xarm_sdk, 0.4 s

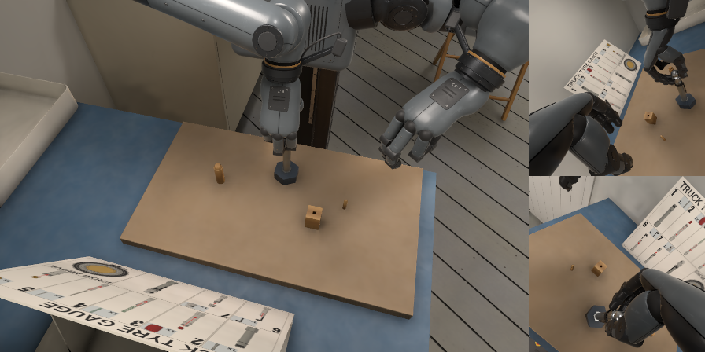R 361 62 157, -33 -3 -95, 94 8 -33, 16, tips 17 31 123, 25 62 125, 6 64 125, -13 40 63. L 406 265 235, 3 -3 -100, -74 68 -5, 44, tips 17 -16 124, 26 -77 125, 6 -77 125, -13 -40 67. Camera 851 171 726, -55 -18 -81, -28 96 -3
right.set_servo_cartesian([360.7, 61.9, 157.3, -160.9, 0.1, 94.8])
right.set_gripper_position(139)
right.move_thumb(16.6, 30.5, 123.4)
right.move_index(24.9, 61.9, 124.6)
right.move_middle(5.6, 63.6, 124.8)
right.move_ring(-13.2, 40.4, 63.1)
left.set_servo_cartesian([406.5, 265.2, 235.5, -177.3, 0.0, -132.6])
left.set_gripper_position(394)
left.move_thumb(16.6, -16.5, 123.8)
left.move_index(26.3, -77.5, 124.9)
left.move_middle(5.6, -77.4, 125.1)
left.move_ring(-13.1, -40.1, 66.7)

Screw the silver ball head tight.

right.set_servo_cartesian([361.7, 60.5, 156.5, -160.9, -0.1, 44.0])
right.set_gripper_position(3)
right.move_thumb(18.6, 48.7, 117.5)
right.move_index(23.8, 53.8, 121.7)
right.move_middle(5.6, 54.6, 120.7)
right.move_ring(-13.2, 40.4, 59.0)
left.set_servo_cartesian([406.4, 265.6, 235.6, -177.2, 0.0, -132.6])
left.set_gripper_position(395)
left.move_thumb(16.7, -16.3, 123.8)
left.move_index(26.5, -77.5, 124.9)
left.move_ring(-13.2, -40.1, 65.9)
